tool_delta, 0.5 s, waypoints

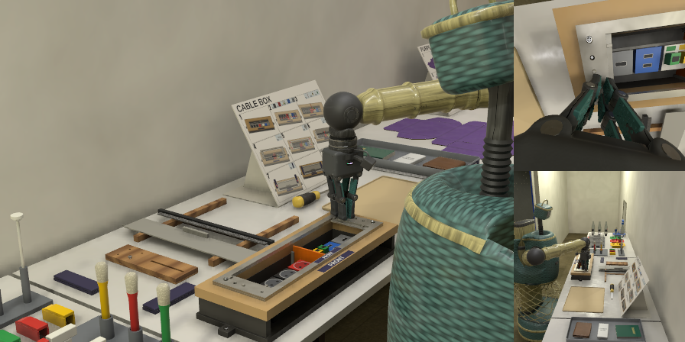R 184 604 1602, 1 100 -1, -87 0 -49, 8. Base. Camera 698, -1 30 95, 100 2 0

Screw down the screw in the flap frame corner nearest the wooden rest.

R493509499500499619492 B500500500
